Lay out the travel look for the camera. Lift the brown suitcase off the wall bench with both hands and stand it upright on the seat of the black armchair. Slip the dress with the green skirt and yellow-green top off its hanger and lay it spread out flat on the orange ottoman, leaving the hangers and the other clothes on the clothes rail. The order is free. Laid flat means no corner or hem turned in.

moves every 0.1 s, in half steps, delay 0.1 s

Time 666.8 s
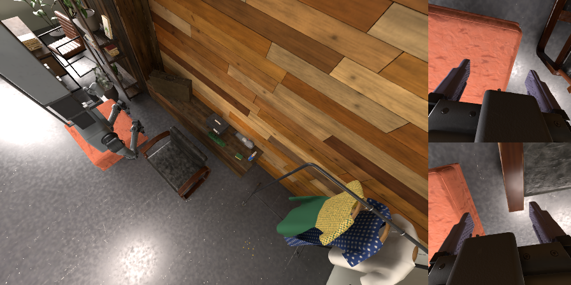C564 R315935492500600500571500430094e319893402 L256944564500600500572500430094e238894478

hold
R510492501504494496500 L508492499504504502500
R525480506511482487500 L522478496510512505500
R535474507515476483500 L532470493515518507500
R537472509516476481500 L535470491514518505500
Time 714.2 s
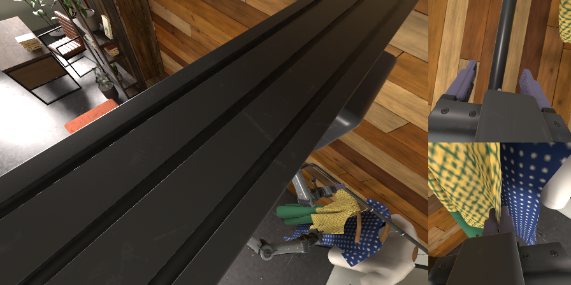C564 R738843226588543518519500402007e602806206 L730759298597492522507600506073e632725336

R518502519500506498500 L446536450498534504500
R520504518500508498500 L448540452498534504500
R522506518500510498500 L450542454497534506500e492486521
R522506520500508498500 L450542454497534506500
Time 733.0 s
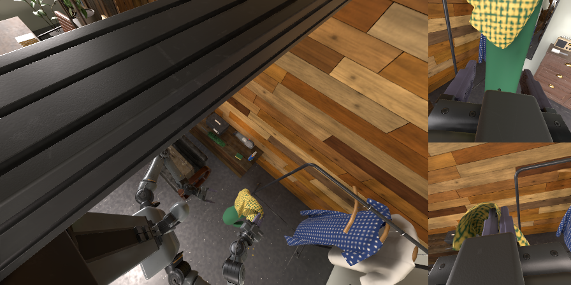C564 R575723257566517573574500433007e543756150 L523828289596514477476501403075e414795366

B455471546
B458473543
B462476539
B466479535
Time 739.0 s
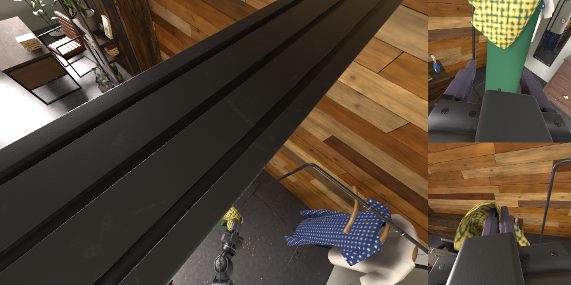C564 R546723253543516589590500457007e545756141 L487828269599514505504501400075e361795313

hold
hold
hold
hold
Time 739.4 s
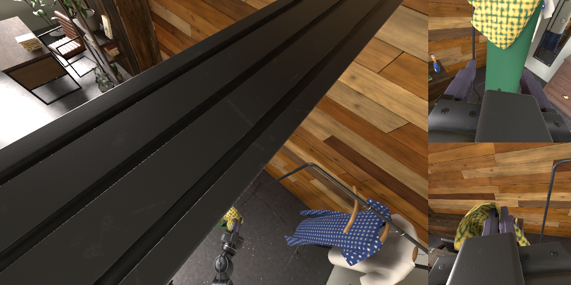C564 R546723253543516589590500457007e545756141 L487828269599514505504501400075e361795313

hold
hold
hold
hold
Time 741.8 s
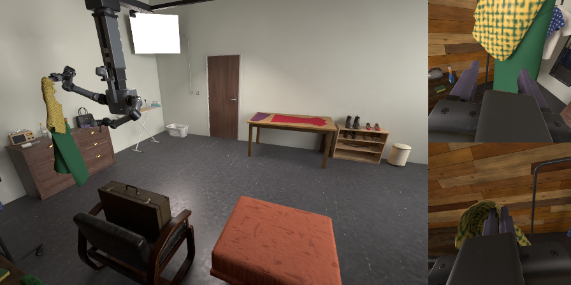C521 R136520681467516407406500534007e109538790 L184623687417502444444503583065e311601698

R499498458500522500500e560452465 L464492459493482510500
R502496457500524500500e565454462 L462492458493482509500
R502496457498524501500e571458462 L462492458492482508500
R501498459498522501500e572462464 L464494459492482508495
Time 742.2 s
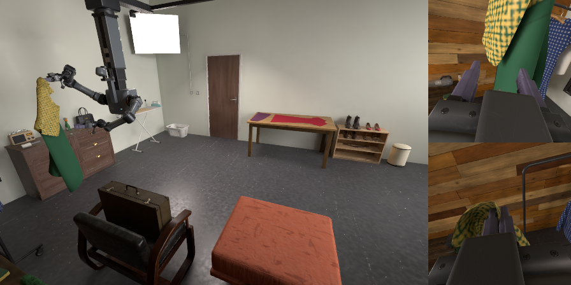C521 R136520672451517414413501549007e121527782 L176621678426493433433502574062e296608697

R501498461498522499500e577468463 L464494459493482509500
R501496459498522499500e582476458 L464492459493482510500
R501496459498522501500e582488450 L464492459493482510500
R502496463498522501500 L466494464493482509500
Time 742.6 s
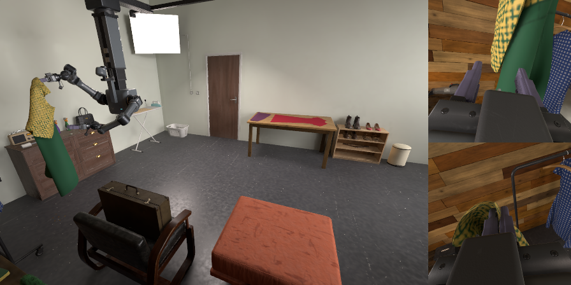C521 R136520662437517424423501564007e138520774 L167619668437484424423501564057e282613700

R502498478 L481496478
R502500492499504502500 L494498492499496502497
hold
R500498500
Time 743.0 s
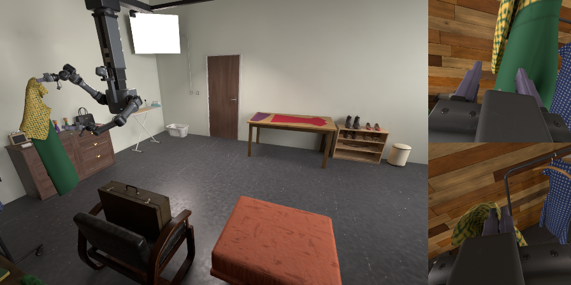C521 R136519657430517431430501571007e149520767 L163618663444479420418500557057e273616702

hold
L500500500
hold
hold
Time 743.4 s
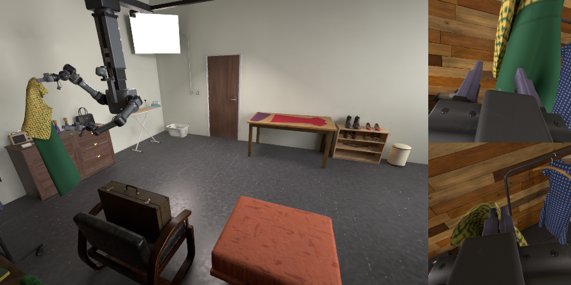C521 R136520657430517431430500571007e149520767 L163619663444479420418500557054e273616702

hold
hold
hold
hold
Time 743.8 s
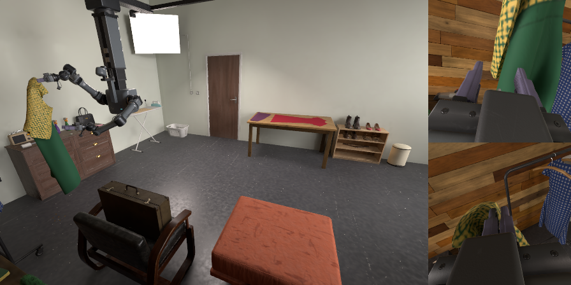C521 R136520657430517431430500571007e149520767 L163619663444479420418500557054e273616702

hold
hold
hold
hold
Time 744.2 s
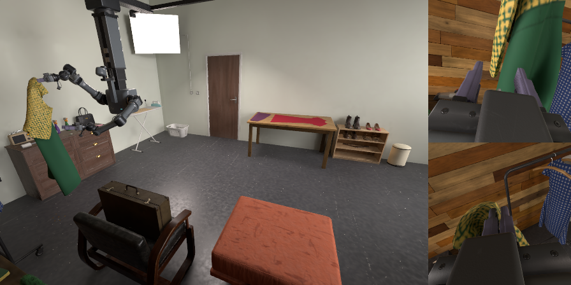C521 R136520657430517431430500571007e149520767 L163619663444479420418500557054e273616702

hold
hold
hold
hold
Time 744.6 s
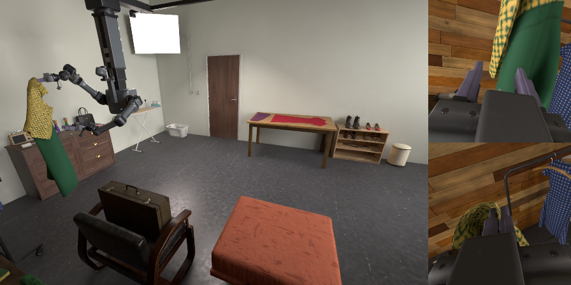C521 R136520657430517431430500571007e149520767 L163619663444479420418500557054e273616702

hold
hold
hold
hold
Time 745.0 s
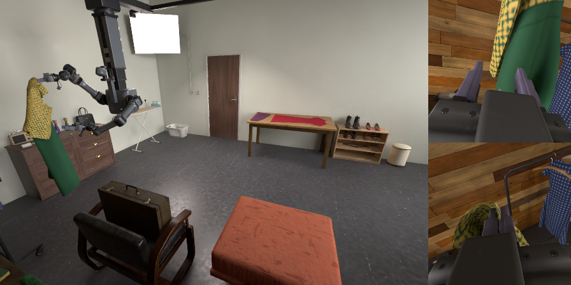C521 R136520657430517431430500571007e149520767 L163619663444479420418500557054e273616702

hold
hold
hold
hold
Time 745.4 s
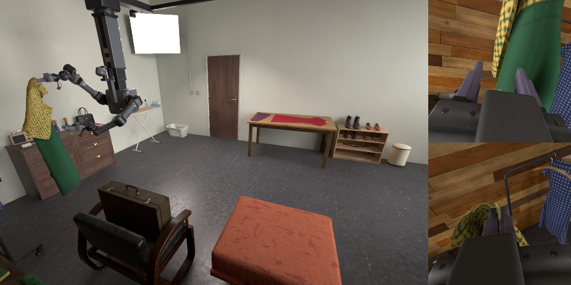C521 R136520657430517431430500571007e149520767 L163619663444479420418500557054e273616702

hold
hold
hold
hold
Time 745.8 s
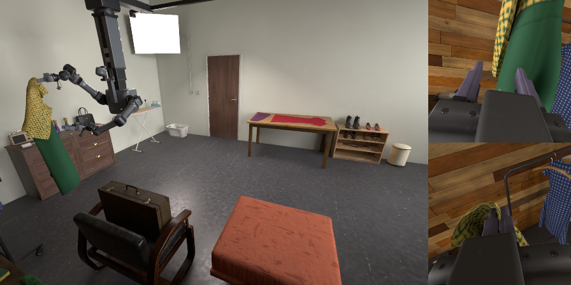C521 R136520657430517431430500571007e149520767 L163619663444479420418500557054e273616702

hold
hold
hold
hold
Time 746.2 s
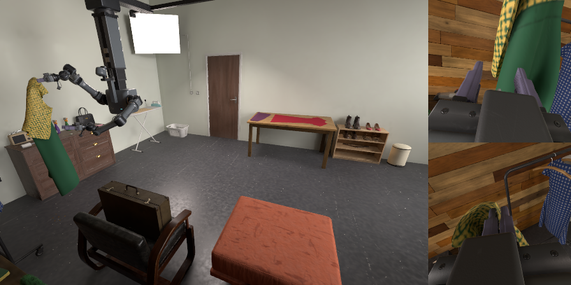C521 R136520657430517431430500571007e149520767 L163619663444479420418500557054e273616702

hold
hold
hold
hold
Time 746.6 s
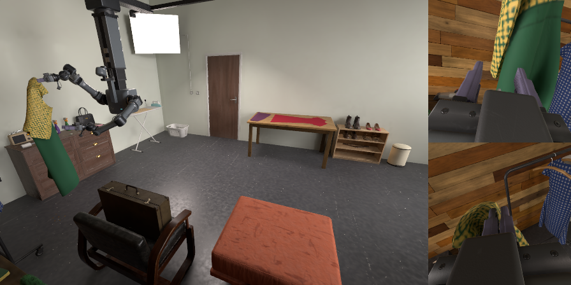C521 R136520657430517431430500571007e149520767 L163619663444479420418500557054e273616702

hold
hold
hold
hold
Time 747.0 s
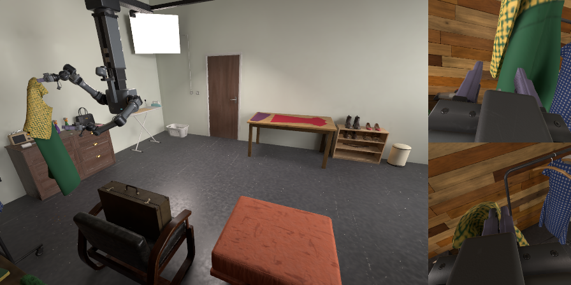C521 R136520657430517431430500571007e149520767 L163619663444479420418500557054e273616702

hold
hold
hold
hold
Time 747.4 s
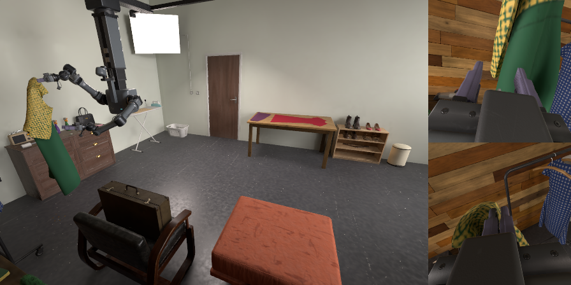C521 R136520657430517431430500571007e149520767 L163619663444479420418500557054e273616702

hold
hold
hold
hold
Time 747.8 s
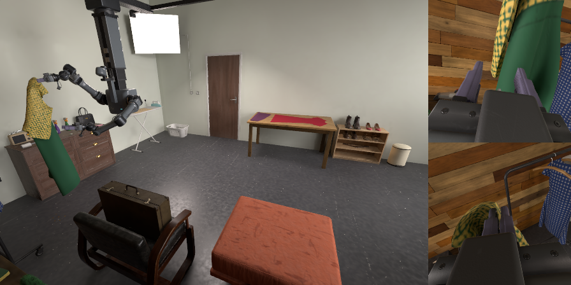C521 R136520657430517431430500571007e149520767 L163619663444479420418500557054e273616702

hold
hold
hold
hold
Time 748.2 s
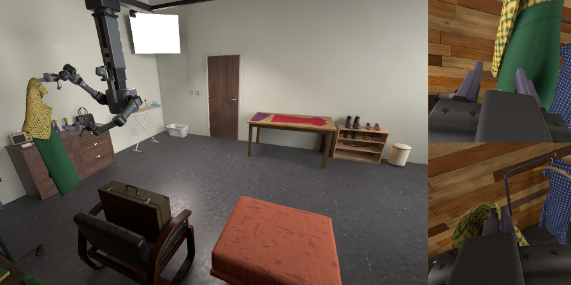C521 R136520657430517431430500571007e149520767 L163619663444479420418500557054e273616702

hold
hold
hold
L483492472500500500496
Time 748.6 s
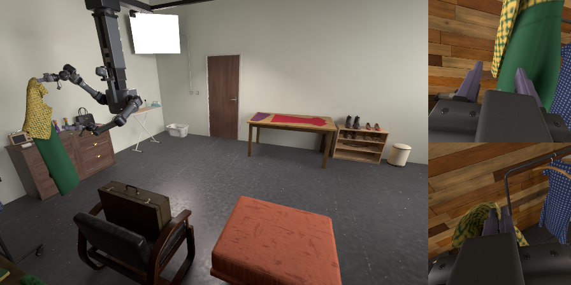C521 R136520657430517431430500571007e149520767 L163619663444479420418500557054e273616702

L467482445500500500492
L462478435e482480497
L465482440501500498492e478482498
L467482447e477486500
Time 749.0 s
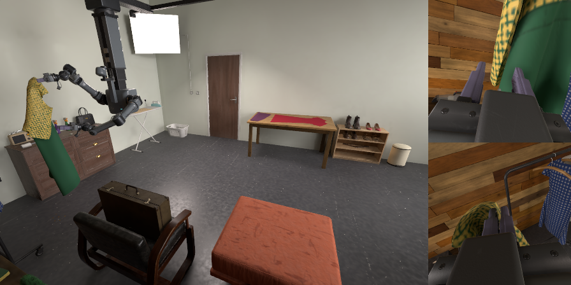C521 R136519657430517431430500571007e149520767 L157616654444479420418499557046e270614702

L469484454e476490504
L470488458e476492506
L471490463500502500496e473494507
L474490466e473492507
